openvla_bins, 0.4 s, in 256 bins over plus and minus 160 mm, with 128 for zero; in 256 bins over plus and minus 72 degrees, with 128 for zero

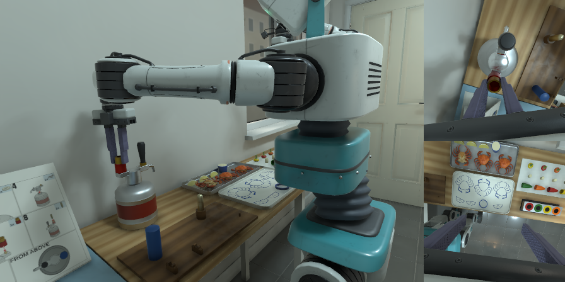R 313 -276 1075, 5 98 20, 66 -18 73, 128. L -305 61 804, 4 98 21, 96 1 -27, 29. Base. Camera 441, -6 -98 -20

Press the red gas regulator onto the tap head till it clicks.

128 128 128 128 128 128 255 125 116 126 129 128 128 0 128 128 128
